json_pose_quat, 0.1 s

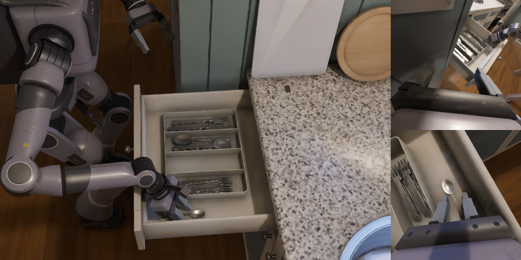R 370 -530 774, 47 -16 -87, -31 -95 1, 32. L 324 -18 947, 46 -73 -51, -79 -60 14, 94. Camera 348 -1100 1935, 5 59 -80, 100 -8 1
{"right": {"position": [0.370, -0.530, 0.774], "rotation": [0.045, 0.955, -0.150, 0.253], "gripper": 0.032}, "left": {"position": [0.324, -0.018, 0.947], "rotation": [0.273, 0.792, -0.357, 0.412], "gripper": 0.094}}

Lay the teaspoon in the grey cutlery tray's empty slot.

{"right": {"gripper": 0.000}}
